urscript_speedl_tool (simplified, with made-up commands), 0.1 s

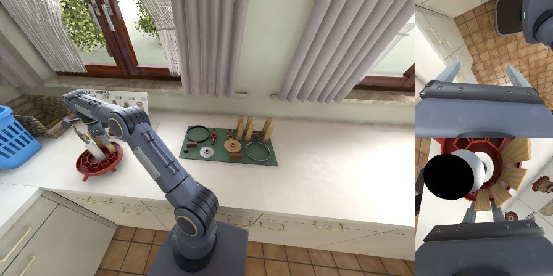R -508 514 481, 0 100 -1, -51 1 86, 33. L -503 278 -106, 1 100 0, 86 -1 -51, 110. Base. Head -74 46. Camera 662, 0 72 69, 100 0 0

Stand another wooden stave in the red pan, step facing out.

right: speedl(in_tool([0.000, 0.000, 0.000, 0.00, 0.00, 0.00]), a=5)
right: rq_move(178)
left: speedl(in_tool([0.000, 0.000, 0.000, 0.00, 0.00, 0.00]), a=5)
left: rq_move(0)
set_base([0.000, 0.000, 0.00])
set_head([0.00, 0.00])
